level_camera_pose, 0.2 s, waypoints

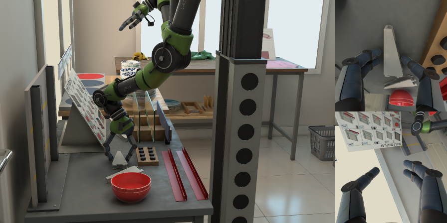R -183 166 1950, -55 53 -65, 59 -31 -75, 52, tips 0 -35 145, 12 34 147, -12 34 147. L -169 612 1504, -7 96 -26, 100 6 -4, 44, tips 0 31 145, 12 -30 147, -12 -30 147. Base. Camera 591, 1 28 96, 100 -2 0
R454541737445553435559469425052t500500500i500500500m500500500 L458653626493596474600506496044t500500500i500500500m500500500 B500500500

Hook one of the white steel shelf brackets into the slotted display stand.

L458653626493596474600506496035t500497500i500504500m500504500
